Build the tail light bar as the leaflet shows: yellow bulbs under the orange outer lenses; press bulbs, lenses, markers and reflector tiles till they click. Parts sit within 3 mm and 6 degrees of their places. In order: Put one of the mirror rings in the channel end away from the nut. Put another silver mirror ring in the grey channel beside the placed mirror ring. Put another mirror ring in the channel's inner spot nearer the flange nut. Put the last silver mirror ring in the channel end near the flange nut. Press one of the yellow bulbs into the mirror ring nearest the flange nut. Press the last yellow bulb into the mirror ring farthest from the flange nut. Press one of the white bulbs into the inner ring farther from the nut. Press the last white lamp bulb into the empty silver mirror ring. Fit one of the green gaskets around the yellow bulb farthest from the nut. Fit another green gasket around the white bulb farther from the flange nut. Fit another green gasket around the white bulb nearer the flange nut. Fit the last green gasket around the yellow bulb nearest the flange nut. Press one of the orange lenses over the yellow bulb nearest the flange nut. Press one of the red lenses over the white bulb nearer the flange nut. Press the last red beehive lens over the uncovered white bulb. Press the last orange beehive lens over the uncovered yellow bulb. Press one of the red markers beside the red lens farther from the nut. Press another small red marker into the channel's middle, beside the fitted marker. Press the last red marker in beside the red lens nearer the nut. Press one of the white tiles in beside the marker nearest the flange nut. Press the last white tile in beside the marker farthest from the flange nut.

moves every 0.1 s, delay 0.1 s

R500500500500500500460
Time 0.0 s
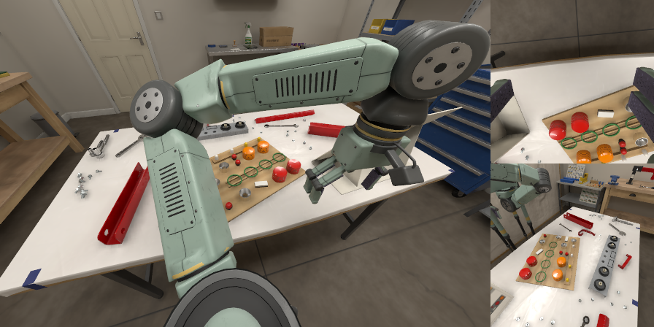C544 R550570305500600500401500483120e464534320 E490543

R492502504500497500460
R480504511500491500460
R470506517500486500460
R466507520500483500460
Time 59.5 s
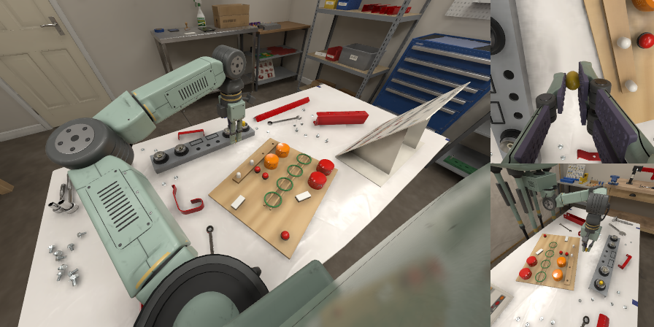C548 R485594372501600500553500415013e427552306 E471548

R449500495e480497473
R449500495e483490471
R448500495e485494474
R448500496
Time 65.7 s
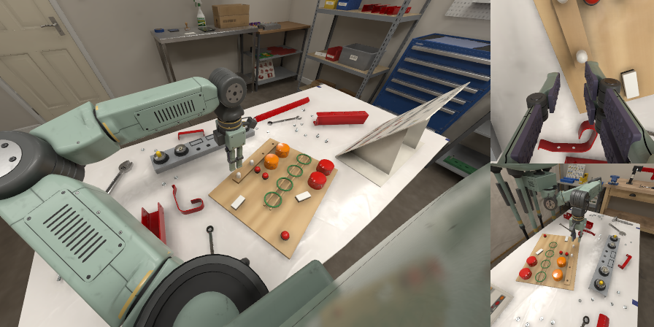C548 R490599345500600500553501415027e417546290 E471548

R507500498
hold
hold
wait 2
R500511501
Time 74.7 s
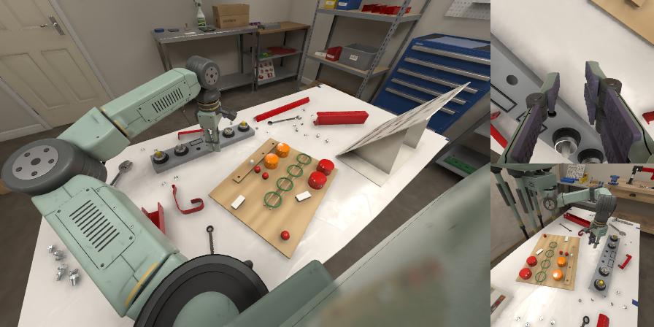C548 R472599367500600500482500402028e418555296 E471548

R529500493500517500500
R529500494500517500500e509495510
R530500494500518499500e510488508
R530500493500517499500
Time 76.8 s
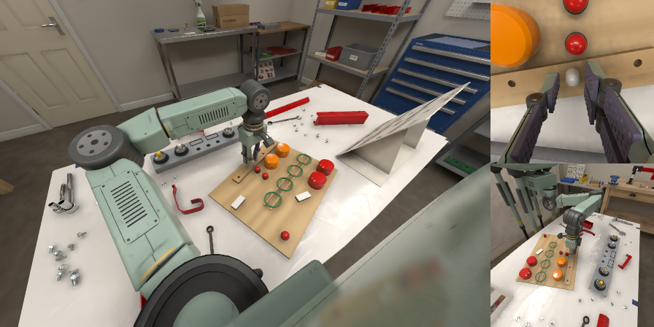C548 R505612360500600500425500434028e429558311 E471548

hold
R500500500
hold
R500500500500500500472
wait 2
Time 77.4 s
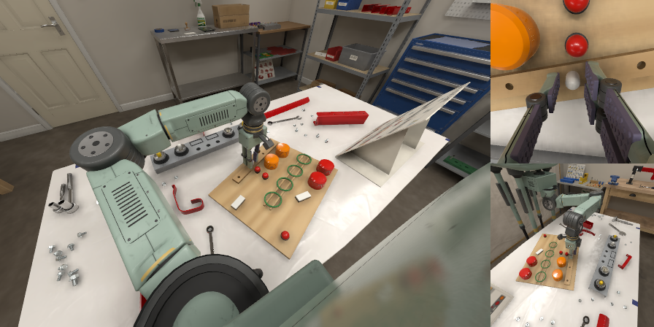C548 R505613360500600500425500434028e429559311 E471548

hold
hold
hold
hold
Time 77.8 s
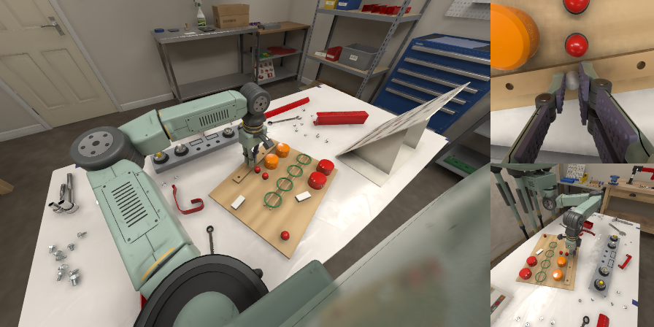C548 R505613360500600500425500434014e429559311 E471548

hold
R500494500
R500483500
R499473502500498500500
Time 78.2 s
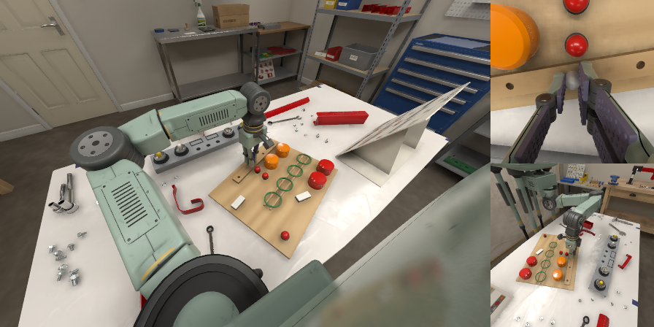C548 R505612360500600500425500434013e429558310 E471548

R498467504499492500500
R495468509500487501500
R492476514500484501500
R489484519500482500500
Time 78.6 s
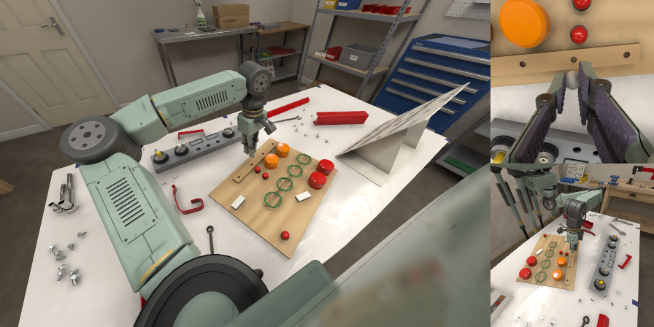C548 R504599362500600500433500426013e431551310 E471548

R487493522500482500500
R487498523500482500500
R488500522501482500500
R488500521501482500500
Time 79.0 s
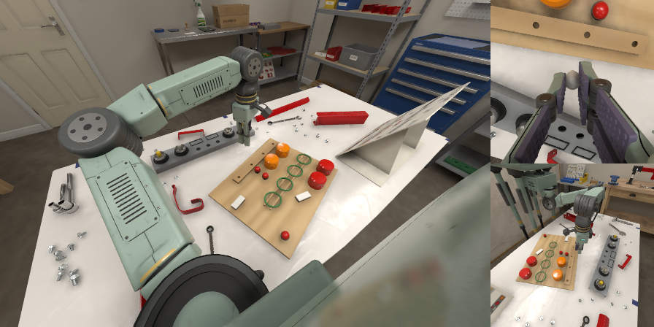C548 R499595371500600499455499411013e433548311 E471548

R488500521500482500500
R488500521500482500500
R488501521501483501500
R488500521501482501500
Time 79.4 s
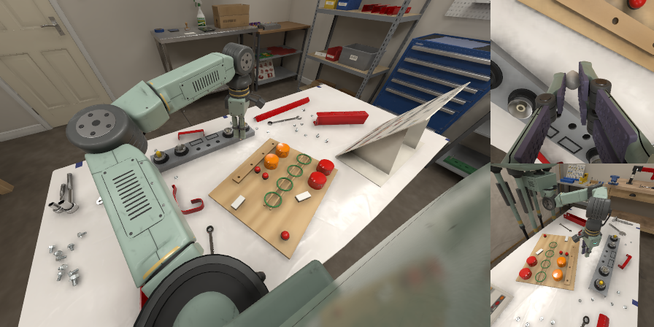C548 R493595380501600499482499402013e436548312 E471548

R488500521501482500500
R489500521501483500500
R488500521500482500500
R487501522500482500500
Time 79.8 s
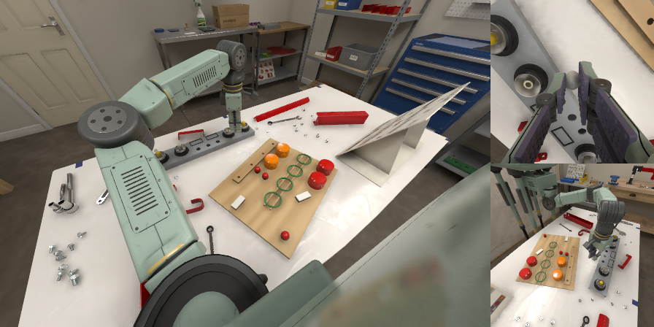C548 R488595390500600500509500400013e439548315 E471548

R487501523500482501500
R487503524501482501500
R486506525501482501500
R488511520501484500500
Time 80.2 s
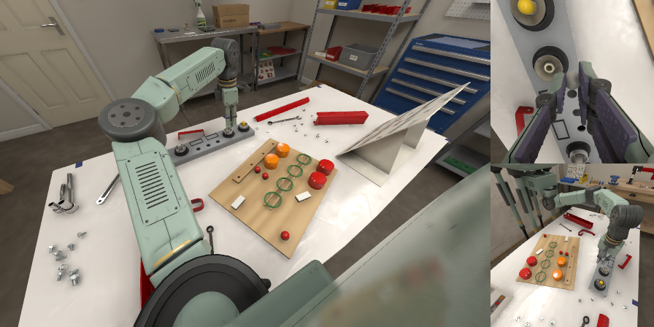C548 R482595400500600499536499407013e445549319 E471548

R493516513501488500500
R496514507501493501500
R499507502500497500500
hold
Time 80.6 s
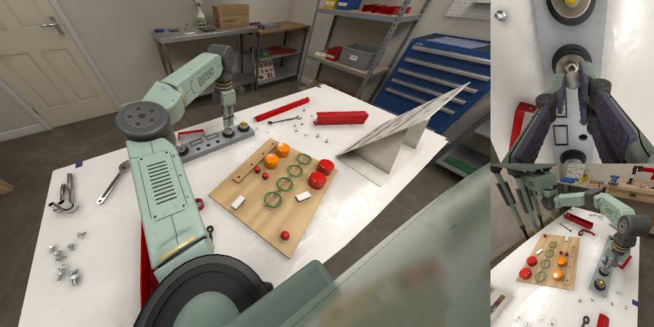C548 R479601406500600500552500415013e448552322 E471548

R500499500500500500500
hold
R500500500
R500502500
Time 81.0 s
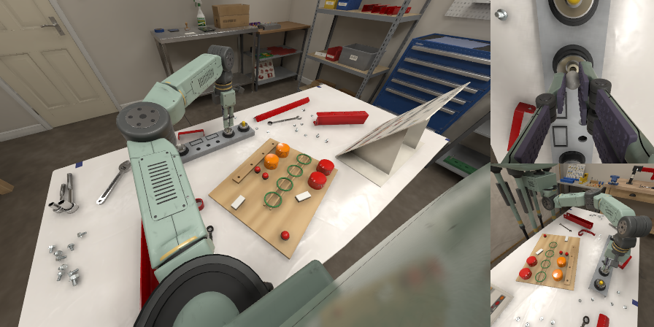C548 R479601406500600500553500415013e448552322 E471548

R500505500
R500506500
R500506500
R500505500
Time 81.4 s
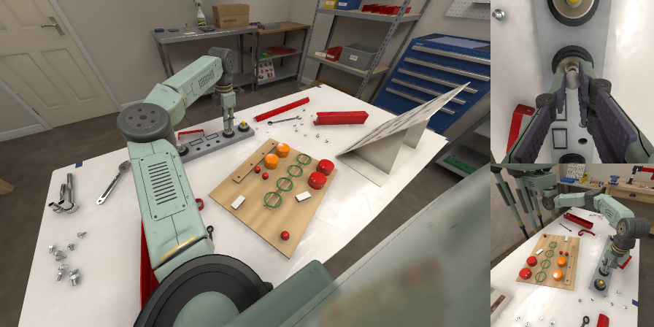C548 R479603406500600500553500415013e447553322 E471548

R500504500
R500503500
hold
hold
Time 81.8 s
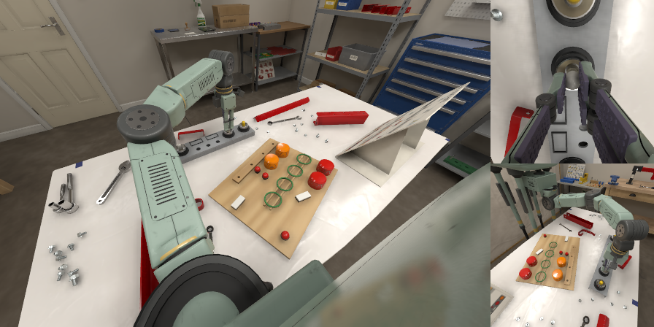C548 R479604406500600500553500415013e447554322 E471548

hold
R500506500
R500512500
R500513500
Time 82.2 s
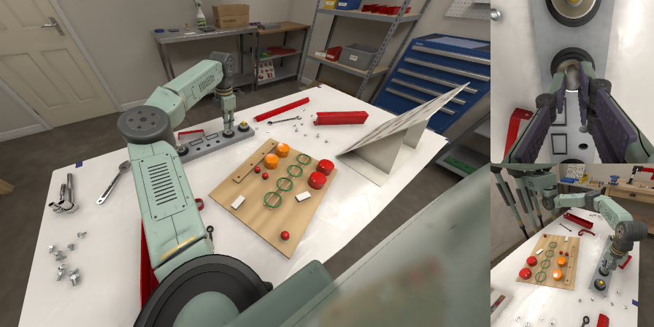C548 R479606406500600500553500415013e447554322 E471548

R499511500
R499512501
R499511501
R499505501
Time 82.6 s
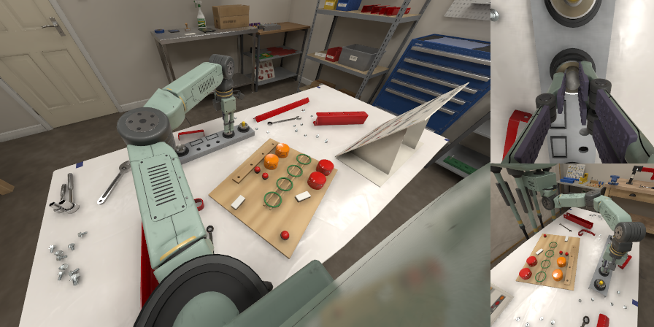C548 R479607407500600501553500415013e446555323 E471548

R499499501
R500497501
hold
hold
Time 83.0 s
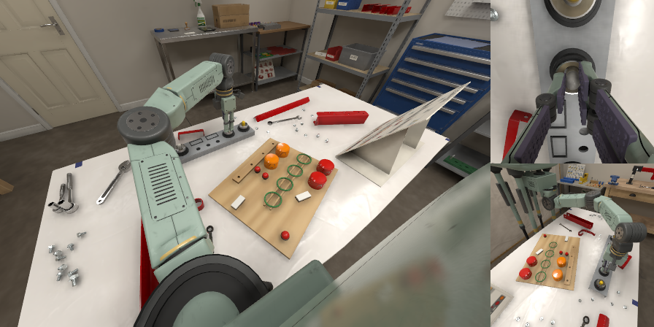C548 R479607406500600500553500415013e447554322 E471548

R499497500500500500514
hold
hold
hold
hold
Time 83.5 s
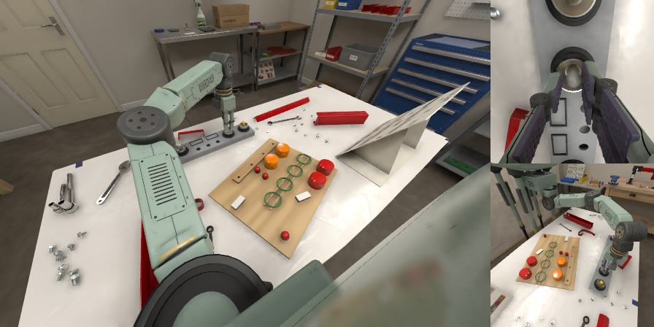C548 R478606406500600500553500415026e447554322 E471548

hold
R501494500
R501484500
R507481491
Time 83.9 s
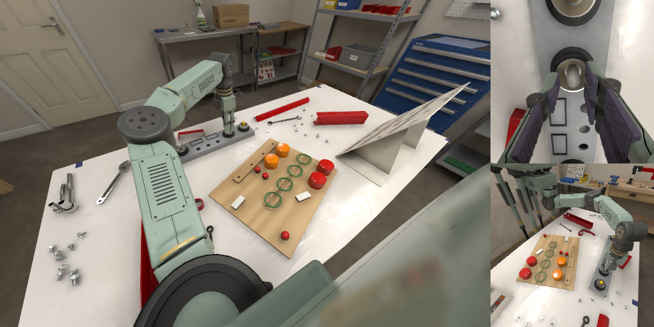C548 R478605406500600500553500415027e447554322 E471548

R519487477
R527494466
R531499461
R531500460
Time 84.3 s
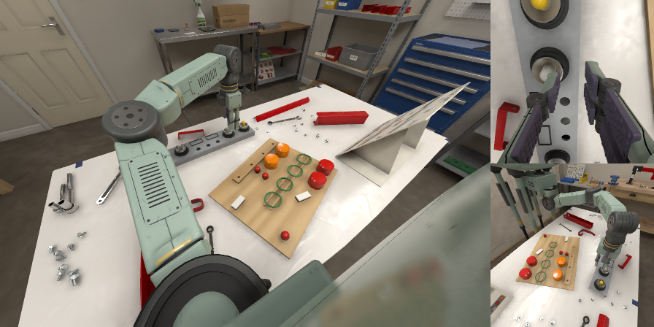C548 R486599397500600500553500415028e443549319 E471548

R532500460
R532500460
R533499459
R533499459
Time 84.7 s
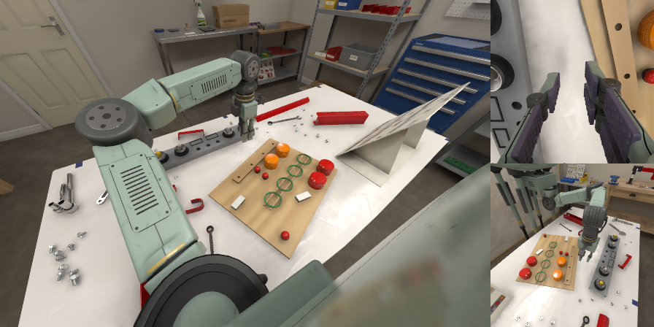C548 R500599380500600500553501415028e439546314 E471548

R533500460
R532501460e501507504
R532500460e503508506
R532500461e507501506
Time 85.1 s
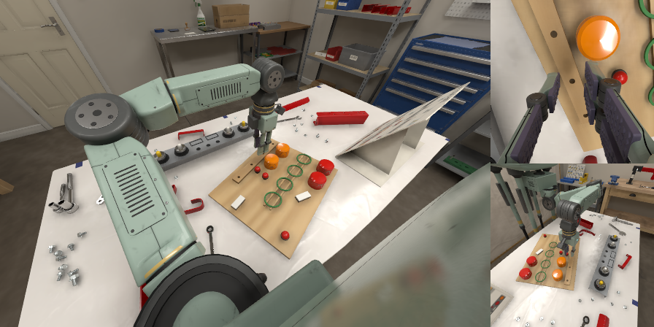C548 R514599362500600500553500415028e438544313 E471548

R533499460500500500500
R531501462
R526503468e511499507
R521507474e508512511
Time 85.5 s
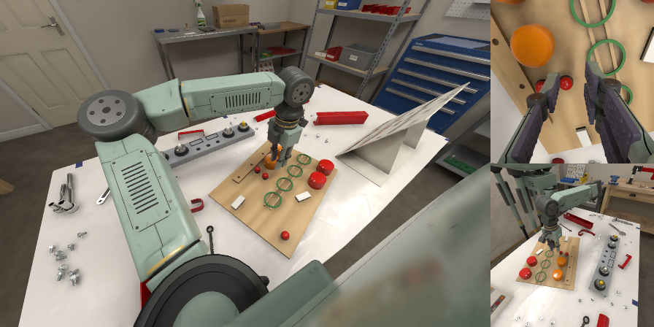C548 R528600345499600501553501415028e443543315 E471548

R513511484e506519512
R507510491
R503505497
R501501499
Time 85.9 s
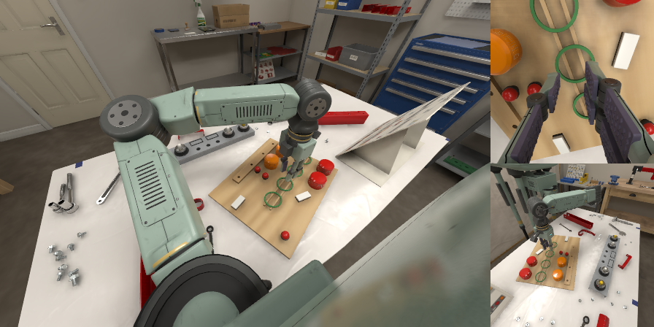C548 R534603337500600500553500415028e446547319 E471548

hold
hold
R500501500500500500540
R500503500500500500540
R500504500500500500540
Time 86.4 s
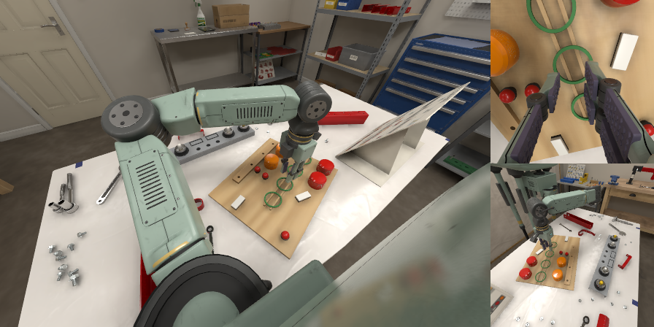C548 R534604337500600500553500415028e446547320 E471548

R500503500500500500540
R500503500500500500534
R500504500
R500509500
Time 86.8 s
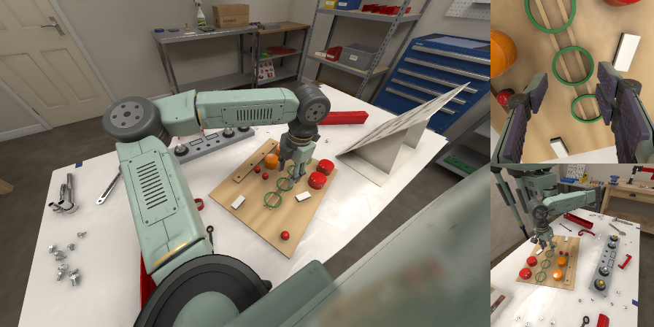C548 R534605337500600500553500415059e446548320 E471548

R500515500
R500520500
R500522499
R500519499
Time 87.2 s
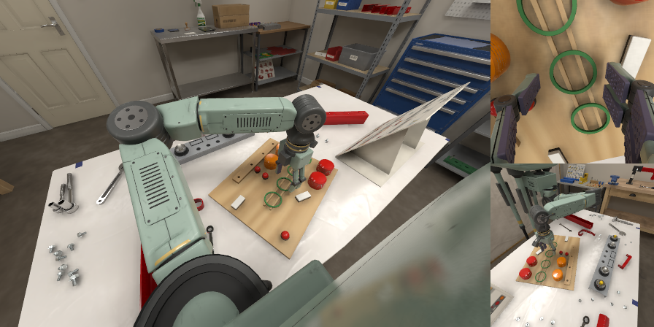C548 R534612337500600500553500415072e446551321 E471548

R501513500
R500507500
hold
hold
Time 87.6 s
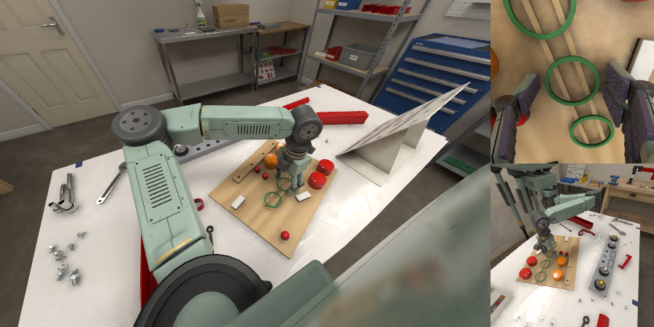C548 R534617336500600500553500415072e446553321 E471548

hold
R500500500500500500484
hold
hold
hold
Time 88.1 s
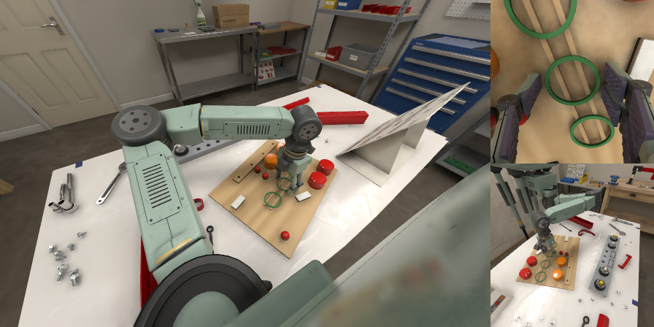C548 R534617336500600500553500415065e446553321 E471548

hold
hold
R500494500
R500482500
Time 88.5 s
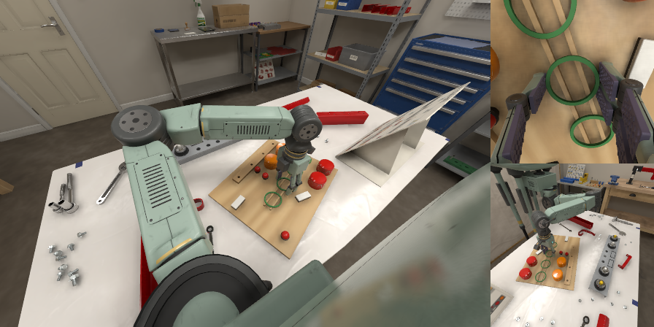C548 R534617336500600500553500415057e446553321 E471548

R496470501
R490462503
R479466505
R464478509
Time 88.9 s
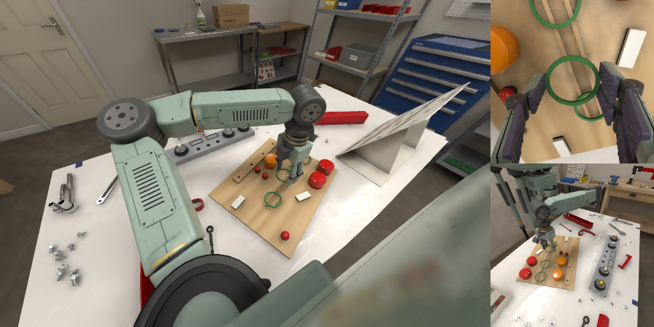C548 R531603337500600500553500415058e444548319 E471548

R454490512
R451497512
R449500512500500500500
R449501512
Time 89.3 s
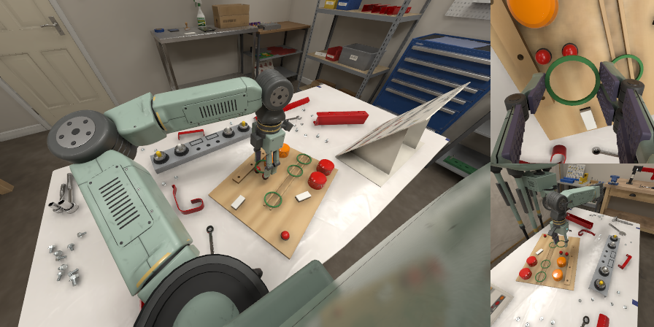C548 R512599342500600500553500415058e431549308 E471548

R448501513e473515474
R449500513e477513475
R451500512e481505474
R450500512e484492470
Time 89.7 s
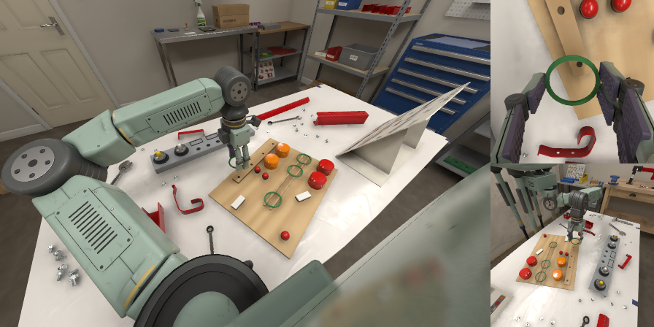C548 R489599347501600500553500415058e418554296 E471548

R449500512e486491471
R450500513
R449501513
R450500512
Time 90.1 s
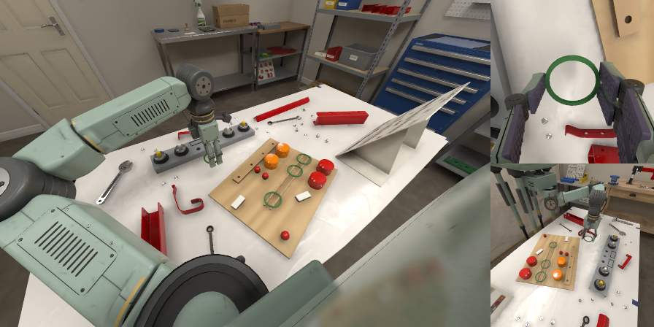C548 R467599353501600500553500415058e412553284 E471548

R449500512
R450500513e496496487
R449501513e499488489
R451500512e499493492
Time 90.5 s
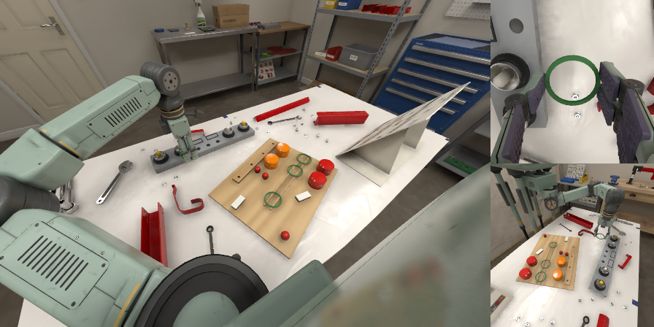C548 R444599358501600500553500415058e408554277 E471548

R451500512
R450501513
R455504512
R464508510
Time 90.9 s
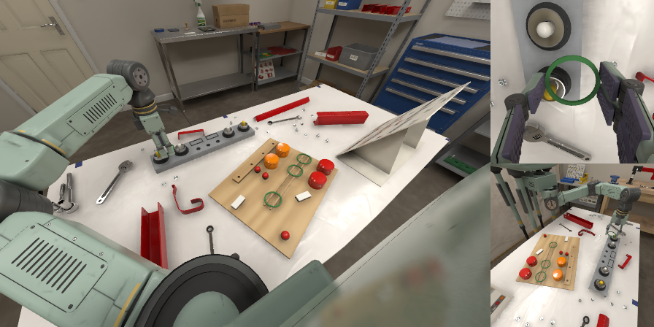C548 R422599364501600500553500415058e408554275 E471548

R476514506
R489518503
R499515501
R501507500
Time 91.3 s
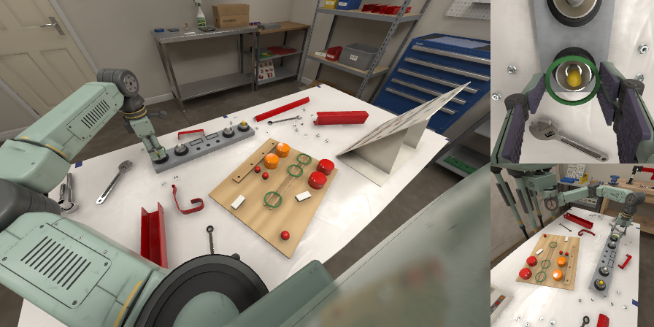C548 R413606366500600500553500415058e407557277 E471548

R500502500
hold
hold
R501504499
R501508499
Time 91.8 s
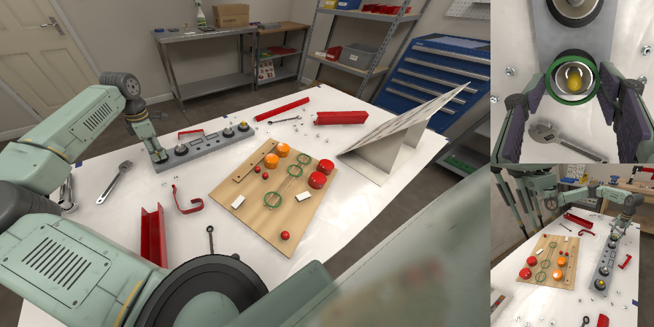C548 R413607366500600500553500415058e407558276 E471548

R500508499
R500506500
R500505500
R500505500
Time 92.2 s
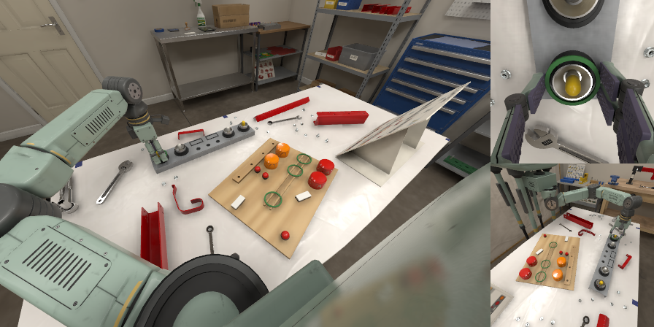C548 R413610365500600500553500415058e407560276 E471548

R500503500
hold
hold
R500502500
